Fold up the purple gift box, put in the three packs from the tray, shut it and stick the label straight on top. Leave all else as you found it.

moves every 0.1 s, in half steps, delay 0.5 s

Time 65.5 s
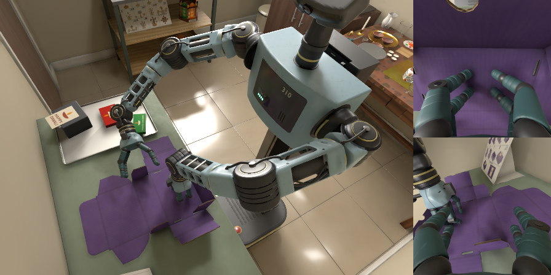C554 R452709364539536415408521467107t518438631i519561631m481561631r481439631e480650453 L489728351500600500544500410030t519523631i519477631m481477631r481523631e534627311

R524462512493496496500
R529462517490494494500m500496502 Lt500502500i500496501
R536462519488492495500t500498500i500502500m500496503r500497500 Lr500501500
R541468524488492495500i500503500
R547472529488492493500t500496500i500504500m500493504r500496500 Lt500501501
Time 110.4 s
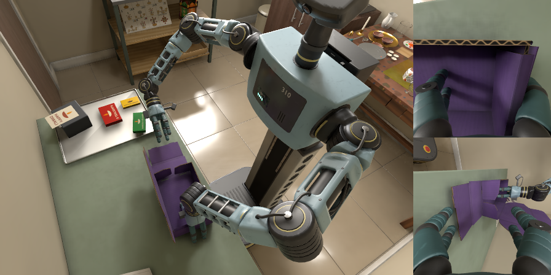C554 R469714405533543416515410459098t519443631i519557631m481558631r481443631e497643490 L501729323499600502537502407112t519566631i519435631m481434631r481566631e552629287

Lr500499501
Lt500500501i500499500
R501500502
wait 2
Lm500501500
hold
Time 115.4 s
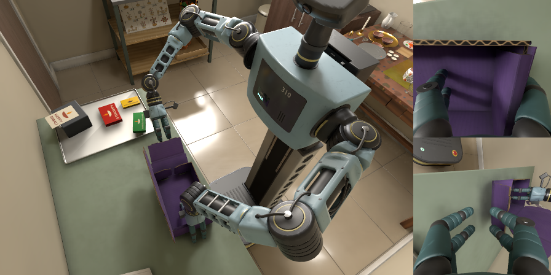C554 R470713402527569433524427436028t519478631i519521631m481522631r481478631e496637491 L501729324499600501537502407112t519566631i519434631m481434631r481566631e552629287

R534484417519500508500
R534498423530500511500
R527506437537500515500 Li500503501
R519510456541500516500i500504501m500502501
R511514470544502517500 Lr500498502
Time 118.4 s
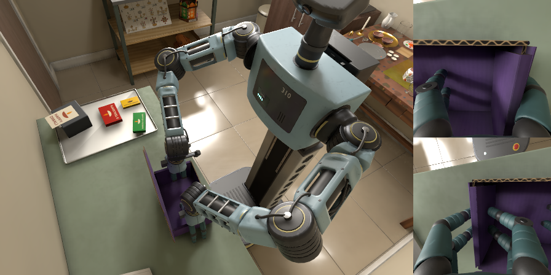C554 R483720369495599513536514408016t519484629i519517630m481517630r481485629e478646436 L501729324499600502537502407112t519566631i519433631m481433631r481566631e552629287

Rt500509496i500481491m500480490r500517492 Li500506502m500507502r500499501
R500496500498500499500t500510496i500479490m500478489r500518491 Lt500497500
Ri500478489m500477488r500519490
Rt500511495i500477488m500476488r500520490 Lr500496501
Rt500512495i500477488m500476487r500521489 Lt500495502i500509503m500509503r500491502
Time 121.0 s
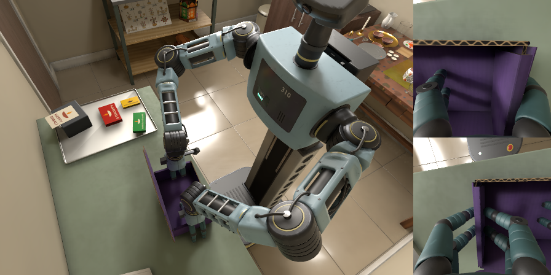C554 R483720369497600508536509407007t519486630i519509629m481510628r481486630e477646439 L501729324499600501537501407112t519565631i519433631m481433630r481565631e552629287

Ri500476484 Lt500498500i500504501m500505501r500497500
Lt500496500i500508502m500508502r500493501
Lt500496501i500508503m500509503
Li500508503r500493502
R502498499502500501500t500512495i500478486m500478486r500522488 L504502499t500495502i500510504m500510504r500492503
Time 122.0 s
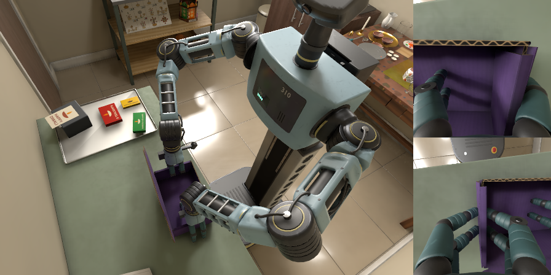C554 R483720370504599489536488407004t519489629i519508628m481509629r481489629e478647450 L501729324499600501537501407112t519564631i519433630m481433630r481563631e552629287

Ri500491496r500509497 L508396506535502514500i500496497m500496497r500504497
Rt500504499i500492496m500491496r500508497 L502430516555502521500t500501498i500496497m500496497
Rm500492496 L496454524567502526500t500501500i500499500m500499500r500501500
Rt500503499i500493496r500507497 L492474531571500527500t500500499i500500499m500500499r500501500
L492486525551500520500t500498501i500504501m500504501r500496501
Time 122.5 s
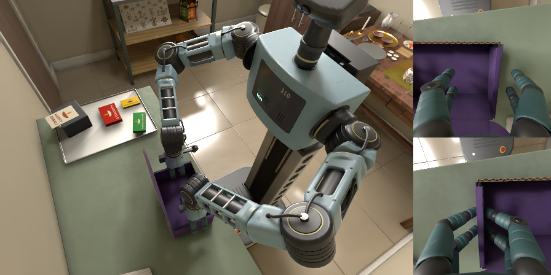C554 R483720369500600500536500407005t519487630i519508628m481509628r481488629e477646444 L502712323499600501537501407095t519558633i519446634m481446634r481553634e556619283

L493494514528500511500t500494501i500509501m500510501r500490501
Rm500493497r500507498 Lt500499500i500499500m500499500r500501500
Lr500504499
Li500495499
R501500502
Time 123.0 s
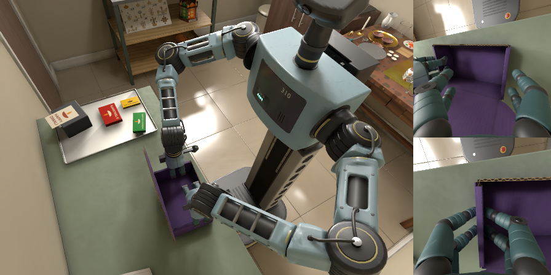C554 R483720370500600500536500407005t519487630i519508628m481509628r481488630e478646444 L502697326488594532534535413100t519559632i519443632m481443632r481556632e573620274

hold
hold
hold
hold
L492500525528490495500
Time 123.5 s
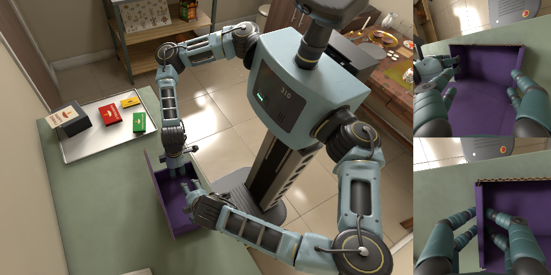C554 R483720370500600500536500407006t519487630i519508628m481509628r481487630e477646444 L501695329482586548531551420097t519557631i519444632m481444632r481556632e577623273

R501500502498498501500 L483502544553478488500
L475504554564466475500
Rm500492496r500506498 L476506550559462464500
L477510547552462455500
L479514545549462452500
L479516545547462450500
L478516543547462450500
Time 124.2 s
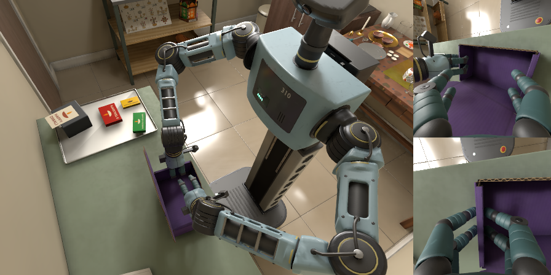C554 R483720370500600500536500407006t519487630i519508628m481509628r481487630e477646444 L499696334482577561539563433098t519557631i519443631m481443631r481557631e576626273

L478518543547462450500
L480520542548462452500
L481520544548462452500
L481518544548462452500
L481516544547462450500
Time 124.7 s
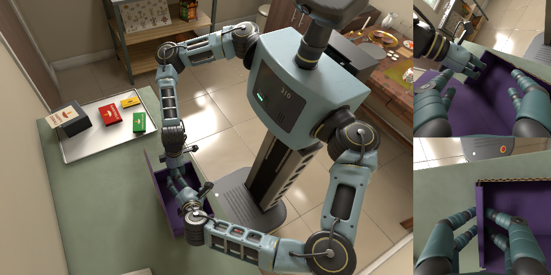C554 R483720370500600500537500407006t519487630i519508628m481509628r481487630e477646444 L494698344484555582575561475098t519557631i519443631m481443631r481557631e571637276

L480516549546464453500
L474520565537470461500
L465522579528478472500
L472522567
L486520541507494494500
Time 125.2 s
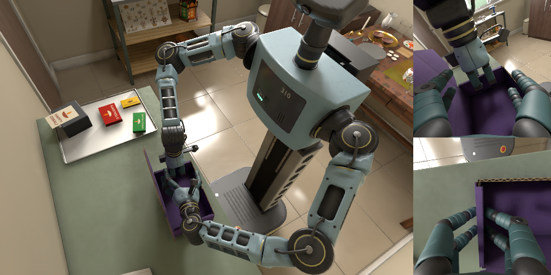C554 R483720370500600500537500407006t519487630i519508628m481509628r481487630e477646444 L489701354475531592594529516098t519557631i519443631m481443631r481557631e567648282

L497522513
R502500499 L502522501
L503518497
L503518497
hold
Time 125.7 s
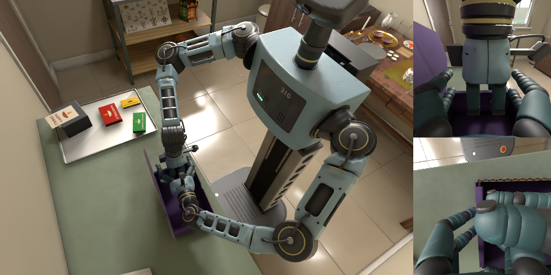C554 R483720370500600500537500407006t519487630i519508628m481509628r481487630e478646444 L482706367465517592593500535098t519557631i519443631m481443631r481557631e564658290

hold
hold
hold
Rt500502499i500496498m500496498r500503499 L505498497m500500499
Rt500501500i500501500m500501500r500499500 L509482487
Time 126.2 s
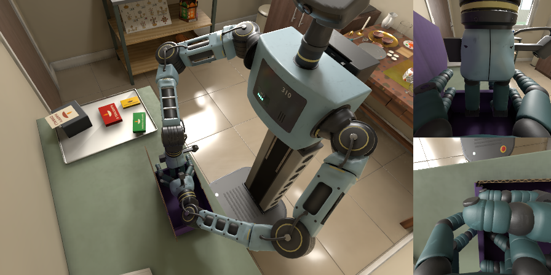C554 R483720370500600500537500407006t519487630i519508628m481509628r481487630e478646444 L482707368464516592593500536098t519557631i519443631m481443631r481557631e563660292

Rt500498500i500502500m500502500r500498500 L527472452
Rt500496500i500504500m500504500r500496500 L546466414496502501500t500495500i500505500m500506500r500495500
Rt500488500i500512501m500512501r500489500 L558468392492506508500t500489500i500511500m500513501r500488500
R504496501t500485501i500517502m500518502r500486501 L559468394486512516500t500489500i500511500m500513501
R502480501t500489501i500515502r500488501 L550470413475520529500t500489500i500511500m500513500r500489500
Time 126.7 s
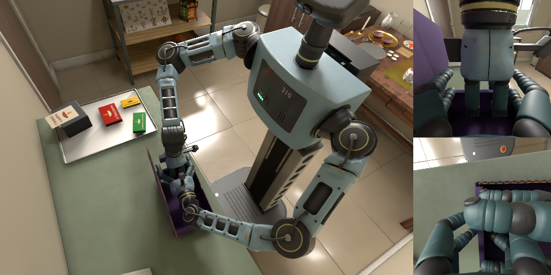C554 R483720370500600500537500407006t519487630i519509628m481509628r481487630e478646444 L482707367464516592593500537098t519557631i519443631m481443631r481557631e563660292

R501458502i500510502 L538474432466528542500t500489500i500511500m500511500r500489500
R503428503t500498500i500506501 L531476444459534550500t500489500i500511500m500511500r500488500
R506404507t500495500i500508500m500507500r500493500 L530478449456536553500t500489500i500511500m500512500r500488500
R508382523t500483500i500518500m500518500r500482500 L530478449454536553500t500488500i500511500m500512500r500488500
R507372544500498500500t500474500i500527500m500528500r500472500 L530478449454536553500t500488500i500512500m500512500r500488500
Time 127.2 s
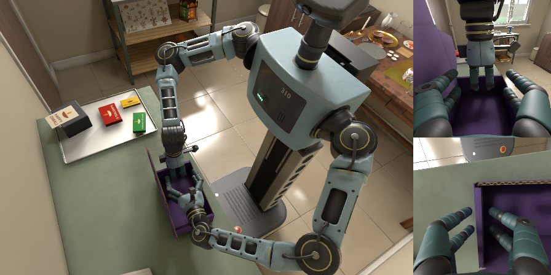C554 R483720369500600500537500407032t519473631i519522630m481523630r481476630e477646444 L492701349466520592594507533078t519547631i519452631m481454631r481547631e573652281

R501388568500482500500t500478500i500523500m500523500r500477500 L530478449454536551500t500494500i500511500m500505500r500495500
R493414584498462501500 L529478451454536551500t500495500i500506500m500505500r500494500
R488440588497442503500 L529480451454534551500t500497499i500503499m500504499r500496499
R485452585493430504500 L529480451454534551500t500492498i500509497m500512497r500489497
R480458580493422504500 L528480449454534551500t500499500i500502500m500501500r500498500
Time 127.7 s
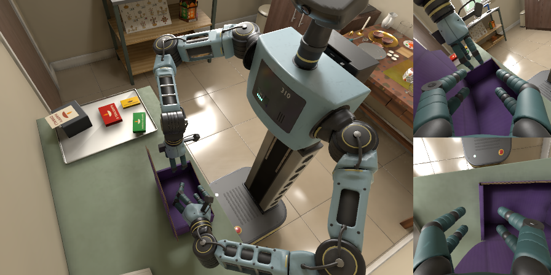C554 R484701371500600499537499407062t519460631i519538631m481538631r481462631e476641447 L499697336477538590588547503045t519529632i519468631m481471631r481531631e579643275

R474460575493420504500 L530480449454536551500
R459464566493420504500 L530480449455538551500
R447470559493420504500 L530482449459540548500
R433476551493420504500 L528482447462548545500
R426480542493420504500 L526482448465554540500
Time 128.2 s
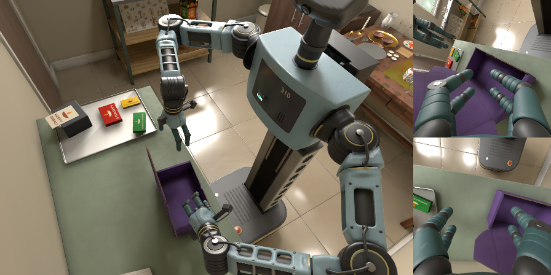C554 R482685388499600495566497425098t519443631i519557631m481557631r481443631e478632465 L505693324480559578559571462025t519520630i519479630m481481630r481520630e587635271

R421482537491420504500 L523482446466558536500
R420484533491420504500e507488513 L521484445465558534500
R420484533493420506500 L519484445465560534500
R422484533496422509500 L519484445465560534500
R424484532504422515500 L516484444465560534500
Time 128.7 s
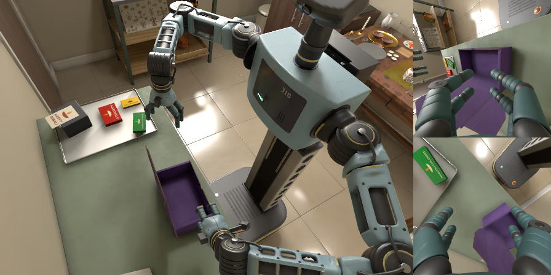C554 R471678401501599488597496476098t519443631i519557631m481557631r481443631e486627482 L511689312476573564514568428028t519522631i519478631m481478631r481522631e597630270

R424484532510424522500 L514484443466560536500
R424484532515424527500 L512484443466560536500
R424484532518426528500 L513484441466560536500
R424484532520426528500 L513486441466560536500
R426484532520426528500 L513486445467556533500
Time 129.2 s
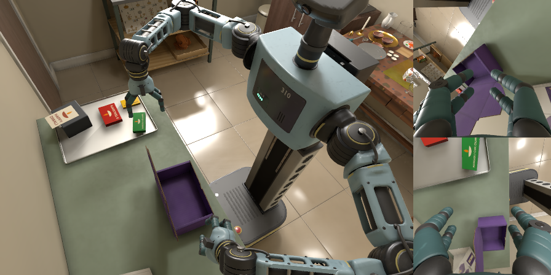C554 R454674409506599485594500534098t519443631i519557631m481557631r481443631e488625484 L515686300482582554464545418028t519522631i519478631m481478631r481522631e600628270

R424484532518426528500 L509490463475540523500
R424484532518426528500
R424486532518426528500
R424486532518426530500
R424486532518426530500
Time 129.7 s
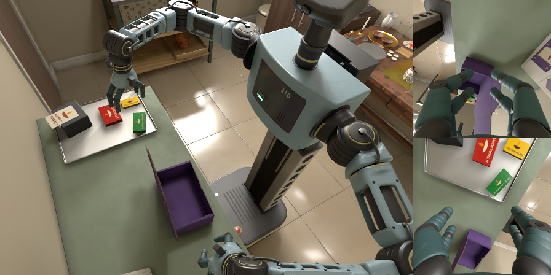C554 R437671416493600496560507580098t519443631i519557631m481557631r481443631e485625481 L517683287480589541422511438028t519522631i519478631m481478631r481522631e604626270

R424484534518426530500
R424484534518426528500
R426484534517430526500
R448488524511450520500
hold
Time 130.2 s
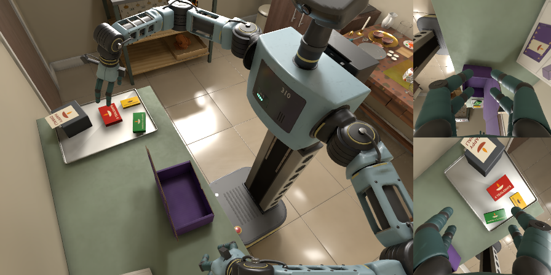C554 R419668423474597500508502600098t519443631i519557631m481557631r481443631e484624480 L517682283478591536414500448028t519522631i519478631m481478631r481522631e606626270

hold
R502498499501498504500
hold
hold
hold
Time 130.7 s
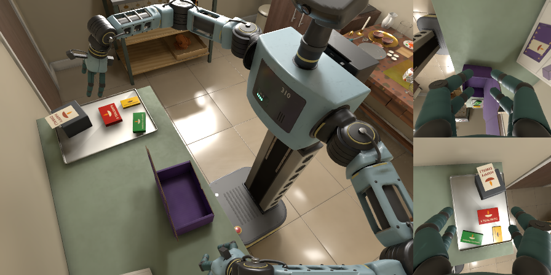C554 R404665430459591495462488592098t519443631i519557631m481557631r481443631e485624481 L517682283478591536415500448028t519522631i519478631m481478631r481522631e606626270

hold
hold
R504498501 L502498501
hold
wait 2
R502500501 B500499500
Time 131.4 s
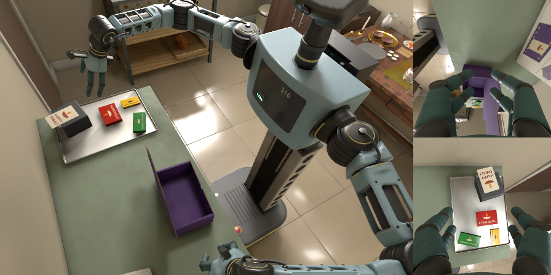C554 R404665430458590494460487591098t519443631i519557631m481557631r481443631e486624482 L517682283478591536415500448028t519522631i519478631m481478631r481522631e606626270

B499491500
B497477501
B496463501
R496504516498500499500 B495457501
B496461501
B497474501
hold
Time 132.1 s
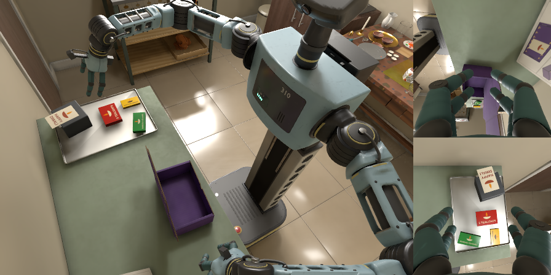C554 R404665430458590494460487591098t519443631i519557631m481557631r481443631e485624483 L517682283478591536415500448028t519522631i519478631m481478631r481522631e606626271

hold
L509504487502500501500
hold
hold
hold
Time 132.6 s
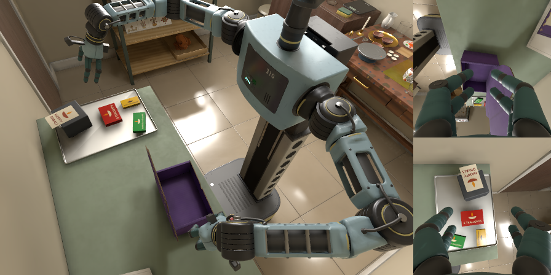C554 R396666450458591493460488591098t519443631i519557631m481557631r481443631e478624500 L510681303478591535415500448028t519522631i519478631m481478631r481522631e599626288

hold
hold
hold
R515544494501498489500t500490500i500510500m500510500r500490500
R523592492502494477500t500486497i500514497m500514497r500486497
